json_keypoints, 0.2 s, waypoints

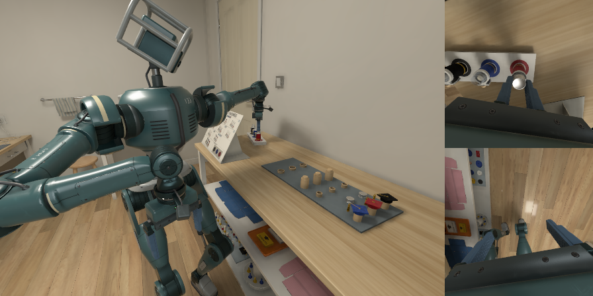R 379 -173 108, 0 0 -100, 0 -100 0, 110. L -104 768 111, -1 0 -100, 64 -77 0, 26. Base. Camera 750 -342 484, -70 62 -34, 68 74 -5
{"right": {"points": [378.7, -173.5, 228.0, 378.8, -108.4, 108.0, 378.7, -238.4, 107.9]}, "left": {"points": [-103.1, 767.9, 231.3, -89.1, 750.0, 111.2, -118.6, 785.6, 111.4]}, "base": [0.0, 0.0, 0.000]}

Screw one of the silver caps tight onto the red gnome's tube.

{"right": {"points": [378.7, -173.2, 228.0, 378.7, -108.2, 108.0, 378.7, -238.2, 108.0]}, "left": {"points": [-103.4, 768.0, 230.1, -92.3, 753.6, 110.1, -115.8, 782.0, 110.1]}}
